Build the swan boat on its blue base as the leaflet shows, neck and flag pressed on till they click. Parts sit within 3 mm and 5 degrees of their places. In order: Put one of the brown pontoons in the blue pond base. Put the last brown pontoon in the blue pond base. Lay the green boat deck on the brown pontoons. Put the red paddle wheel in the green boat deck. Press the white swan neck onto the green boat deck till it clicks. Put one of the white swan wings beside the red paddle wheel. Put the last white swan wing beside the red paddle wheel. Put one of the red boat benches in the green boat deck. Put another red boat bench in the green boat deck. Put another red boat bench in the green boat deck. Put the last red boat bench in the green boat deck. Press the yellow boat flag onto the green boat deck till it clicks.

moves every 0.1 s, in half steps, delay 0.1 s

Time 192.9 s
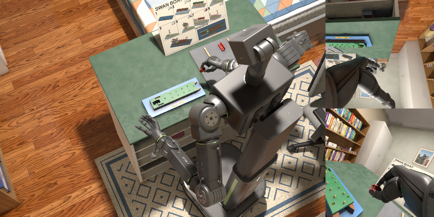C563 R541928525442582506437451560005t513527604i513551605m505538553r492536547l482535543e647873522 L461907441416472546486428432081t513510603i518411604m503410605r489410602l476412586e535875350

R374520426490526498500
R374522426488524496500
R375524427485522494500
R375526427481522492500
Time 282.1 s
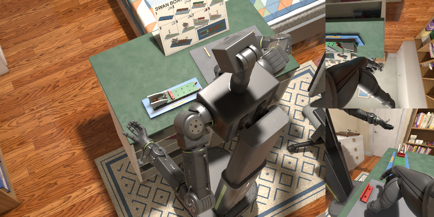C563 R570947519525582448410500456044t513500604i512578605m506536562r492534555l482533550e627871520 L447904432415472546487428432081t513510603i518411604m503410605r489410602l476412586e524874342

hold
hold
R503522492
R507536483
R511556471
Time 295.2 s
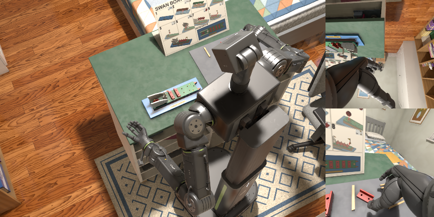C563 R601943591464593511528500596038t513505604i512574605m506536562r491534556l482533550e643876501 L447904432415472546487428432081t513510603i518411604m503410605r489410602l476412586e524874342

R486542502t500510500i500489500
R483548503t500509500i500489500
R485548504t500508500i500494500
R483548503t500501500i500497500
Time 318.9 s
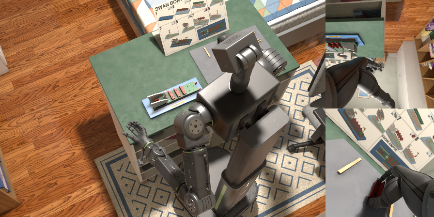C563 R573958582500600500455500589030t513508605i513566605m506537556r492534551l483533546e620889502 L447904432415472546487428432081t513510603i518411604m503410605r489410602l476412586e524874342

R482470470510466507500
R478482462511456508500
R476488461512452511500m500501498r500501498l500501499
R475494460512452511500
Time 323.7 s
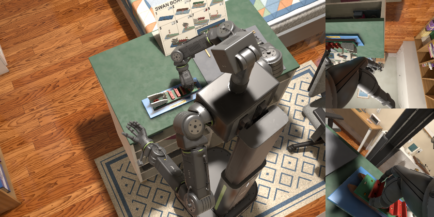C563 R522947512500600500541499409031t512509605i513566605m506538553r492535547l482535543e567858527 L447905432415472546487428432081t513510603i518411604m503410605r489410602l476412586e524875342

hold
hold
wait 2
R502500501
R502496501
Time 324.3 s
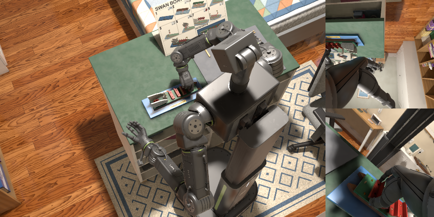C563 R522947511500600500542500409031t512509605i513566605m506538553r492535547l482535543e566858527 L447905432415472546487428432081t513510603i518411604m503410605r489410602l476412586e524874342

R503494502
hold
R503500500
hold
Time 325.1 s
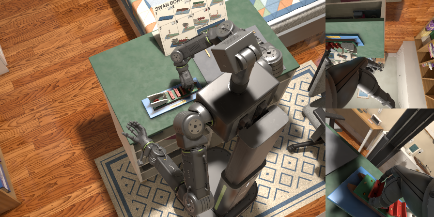C563 R523946512500600500542500409031t513509605i513566605m506538553r492536547l482535543e567858528 L447905432415472546487428432081t513510603i518411604m503410605r489410602l476412586e524874342

R506504495492502514500
R506506495
R505508496
R501508498498500503500
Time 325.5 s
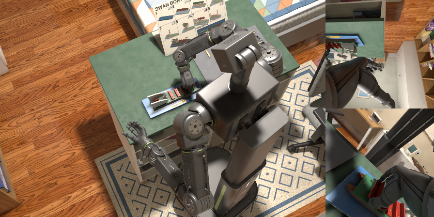C563 R523947511494600497541499409031t513509605i513566605m506538553r492536547l482535543e570858529 L447905432415472546487428432081t513510603i518411604m503410605r489410602l476412586e524874342

R500510500
R500510500
R501512498
R503514500
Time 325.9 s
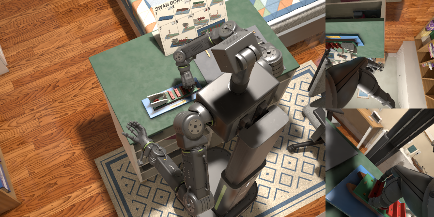C563 R523948511494600496541499409031t513509605i513566605m506538553r492536547l482535543e570859528 L447905432415472546487428432081t513510603i518411604m503410605r489410602l476412586e524874342

R503514500
hold
hold
hold
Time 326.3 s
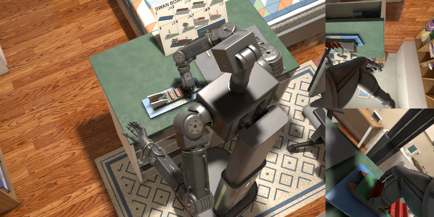C563 R523949511494600496541499409031t513509605i513566605m506538553r492536547l482535543e570860527 L447905432415472546487428432081t513510603i518411604m503410605r489410602l476412586e524874342

Rt500510499i500491499
R503500500t500503500i500497500
Rt500499500i500501500
R502496501
R502476501t501499500i501502500
R506454502500502500500t500498500i500502500
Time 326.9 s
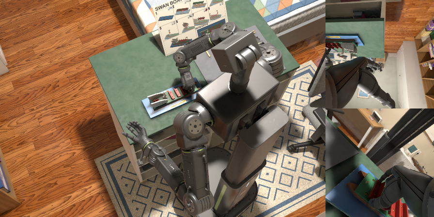C563 R523949511494600496541499409033t512507605i513568605m506538553r492536547l482535543e570860528 L447905432415472546487428432081t513510603i518411604m503410605r489410602l476412586e524874342

R518430506498512496500t500494500i500507500m500500501r500499501l500500501e540446541
R535422510495524494500i500508500m500499505e560438547
R547434514491536491500t500497500m500500505r500498505l500499503
R554454517488542489500m500500505r500499504l501498505
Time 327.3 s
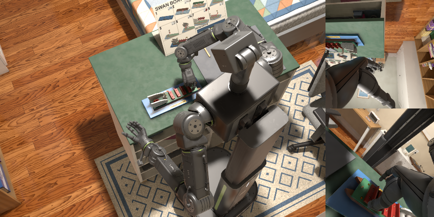C563 R525940512495600496536498407041t512502605i513574605m506537555r492535548l481535543e575854533 L447905432415472546487428432081t513510603i518411604m503410605r489410602l476412586e524874342

R559476517487546488500m500500505
R559490520485546487500r500500502l500500503
R559498517484546488500l500500501
R559500517484548491500r500500502l500500502
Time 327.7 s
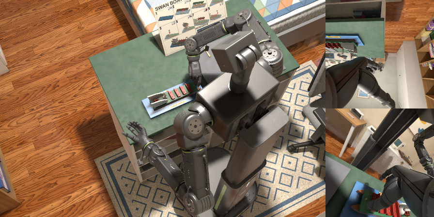C563 R534933515499600490512491401043t512501605i513577605m506537561r492534552l482533548e588850537 L447905432415472546487428432081t513510603i518411604m503410605r489410602l476412586e524874342

R559502517484548491500
R559502517485548494500r500500502e580492501
R559502517485546494500
R558502519483546496500
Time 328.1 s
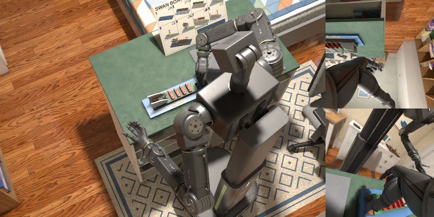C563 R544933517501598481485482403043t512501605i513577605m506537562r492534554l482533550e601851538 L447905432415472546487428432081t513510603i518411604m503410605r489410602l476412586e524874342

R558502519483546496500
R559502517482548497500
R560502516484548498500
R559502517483548500500
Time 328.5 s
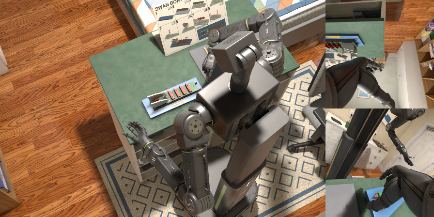C563 R553933520497596473459474412043t512501605i513577605m506537562r492534555l482533550e613850537 L447905432415472546487428432081t513510603i518411604m503410605r489410602l476412586e524874342

R559502517483546500500
R557502516483546503500e578500470
R557504516483548503500e582502460
R560504516485548504500e580506456
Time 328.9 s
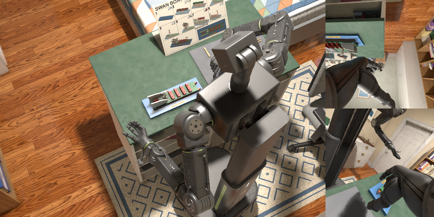C563 R562933523489593465438466429043t512501605i513577605m506537562r492534555l482533550e626850533 L447905432416472546487428432081t513510603i518411604m503410605r489410602l476412586e524874342

R561512514485548504500e570508457
R560508516485546507500e569498456
R558512515485548507500e559502459
R558512515487548508500e557498457
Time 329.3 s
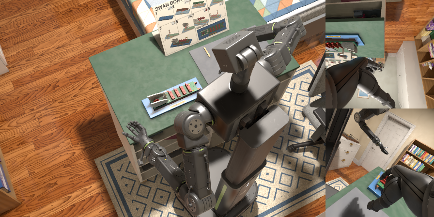C563 R571932526476589462422459452043t512502605i513577605m506537562r492534555l482533550e638851526 L447904432415472546487428432081t513510603i518411604m503410605r489410602l476412586e525874342

R557512513487548508500e557508447
R558512512488548506500e561516435
R560512513489548505500e562522424
R562512513489548502500e560518420
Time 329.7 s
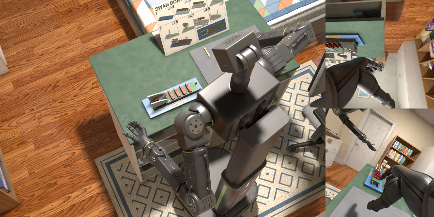C563 R580932528462585463415453478043t512502605i513577605m506537562r492534555l482533550e648852518 L447904432416472546487428432081t513510603i518411604m503410605r489410602l476412586e525874342

R564512514490550500500e555514423
R564514514491550499500e550510423
R564514516492550494500e546506422
R563514515490550493500e542504424
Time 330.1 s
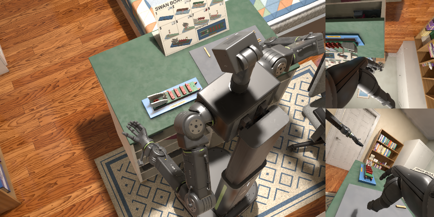C563 R590932531453583470413452505043t512502605i513577605m506537562r492534555l482533550e657854506 L447904432416472546487428432081t513510603i518411604m503410605r489410602l476412586e525874342

R563514515490548490500e536502425
R563516515488548489500e531504429
R564516516488548489500e526506430
R563516515487548488500e522508427
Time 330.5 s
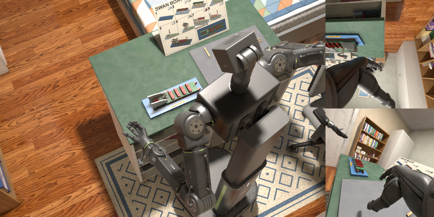C563 R600933534450584479415457531043t512501605i513577605m506537562r492534555l482533550e663855494 L447904432416472546487428432081t513510603i518411604m503410605r489410602l476412586e525874342

R563516515485548490500e517510428
R563516515485546490500e512512432
R563516518484546491500e506514436 Le502500501
R563516518483546493500e504516439
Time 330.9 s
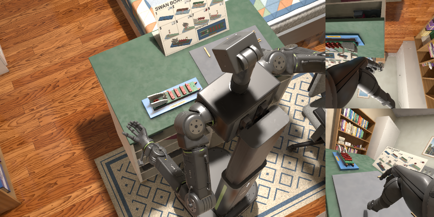C563 R611933537450585485425466556043t512502605i513577605m506537562r492534555l482533550e667856482 L447904432416472546487428432081t513510603i518411604m503410605r489410602l476412586e525874342

R563518518482548494500e501516444
R564518516482548494500e500516448
R564518516482548497500e496516453
R564516516482546497500e496516458
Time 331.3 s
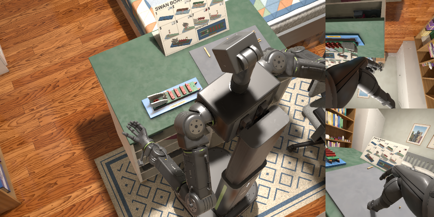C563 R622934541450586490441475577043t512502605i513577605m506537562r492534555l482533550e667858473 L447904432416472546487428432081t513510603i518411604m503410605r489410602l476412586e525874342

R566516518483546500500e492518463
R565516519482546502500e492518467
R565516519483546503500e490520473
R566518518482548504500e489520475
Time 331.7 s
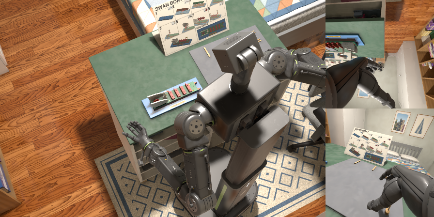C563 R633935544448585494463484592043t512502605i513577605m506537562r492534555l482533550e666861467 L447904432416472546487428432081t513510603i518411604m503410605r489410602l476412586e525875342

R568518519484548506500e488518482
R566522518483548507500e493512490
R563534518484546508500e493512503
R558546519486544510500
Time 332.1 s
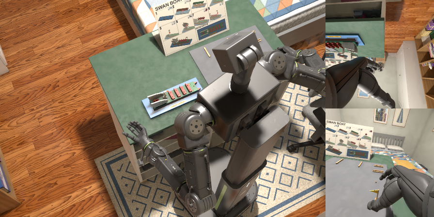C563 R644937547444583500490493599043t512502605i513577605m506537562r492534555l482533550e664864463 L447904432416472546487428432081t513510603i518411604m503410605r489410602l476412586e525874342

R538558515491532506500
R516560509
R499548504497508500500
hold
